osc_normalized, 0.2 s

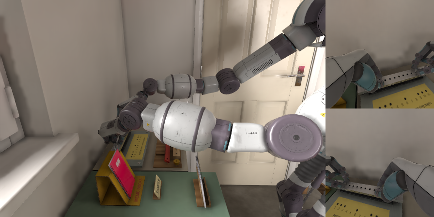R 925 -116 76, 0 63 -77, 100 1 0, 0, tips 23 44 153, 24 71 154, 9 56 78. L 920 49 76, 1 -51 -86, -100 0 -1, 0, tips 21 -46 153, 24 -73 155, 9 -56 79. Base. Camera 672 771 485, 6 -94 -34, -100 -6 -2

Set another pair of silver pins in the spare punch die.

[0.002, 0.005, -0.019, 0.000, 0.000, 0.000, 1.00, 0.000, 0.000, 0.000, 0.000, 0.000, 0.000, 0.000, 0.000, 0.000, 0.000, 0.000, -0.014, 0.000, 0.000, 0.000, 1.00, 0.000, 0.000, 0.000, 0.000, 0.000, 0.000, 0.000, 0.000, 0.000, 0.000, 0.000, 0.000]
